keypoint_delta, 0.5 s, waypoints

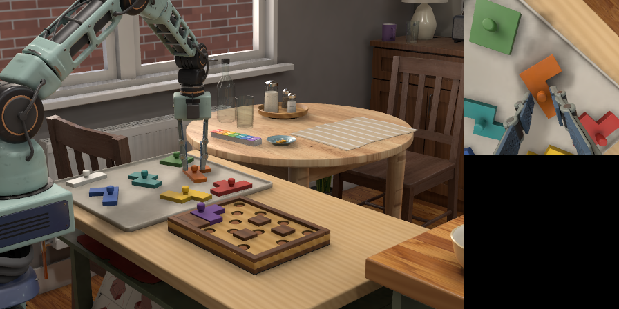R -108 531 1719, 0 100 0, 100 0 8, 32. Base. Camera 578, 0 29 96, 100 1 0

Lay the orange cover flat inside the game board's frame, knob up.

R500508501519501500482501497 B500500500
